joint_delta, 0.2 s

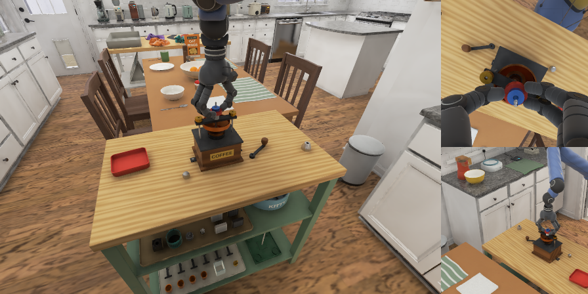R joints 131 16 -122 98 -67 37 41, 763 -20 190, -1 -1 -100, -61 80 0, 31, tips 0 -28 158, 15 26 160, -15 26 160. Torso joints 497. Base. Head -3 38. Camera 142 -7 526, 79 -3 -62, -4 -100 0

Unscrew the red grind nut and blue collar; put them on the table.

R520490468504542516260485t500508497i500493497m500493497 B500500500 E501500
